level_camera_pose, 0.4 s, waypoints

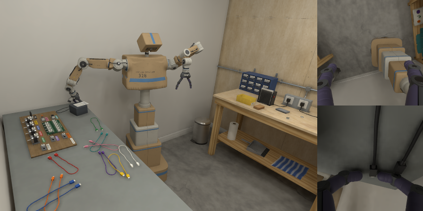R -723 813 1865, 21 90 38, -88 0 48, 25, tips 0 -21 130, 0 20 131. L 265 548 1794, 0 100 0, -93 0 -38, 126, tips 0 75 146, 0 -74 147. Base. Camera 814, 2 38 92, 100 -6 0
R319703716521590538412500548025t500500500i500500500 L566637698500600500407500462126t500500500i500500500 B500500500

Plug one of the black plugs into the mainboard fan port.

R317703714521590538412500548025
